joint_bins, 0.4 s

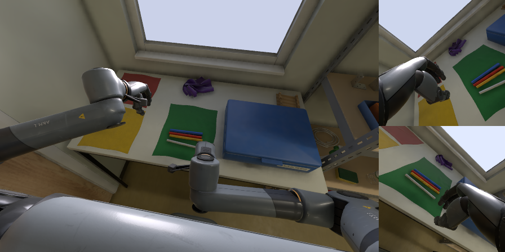R joints 29 33 -84 125 -8 -95 94, 364 12 888, 2 0 -100, 100 -2 2, 30, tips 17 23 123, 26 70 125, 6 70 125, -15 70 121. L joints 5 77 -24 142 34 -69 62, 474 242 1026, 2 0 -100, -100 2 -2, 30, tips 17 -23 123, 25 -68 124, 6 -70 124, -15 -71 121. Torso joints 734. Base. Head 10 56. Camera 120 12 1477, 55 10 -83, 17 -99 0

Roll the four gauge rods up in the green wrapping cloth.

132 133 129 122 133 138 129 80 128 128 128 128 128 128 128 128 128 128 128 128 111 112 99 123 78 139 138 76 128 126 128 128 128 128 128 129 128 128 128 128 128 128 128 128 128 128
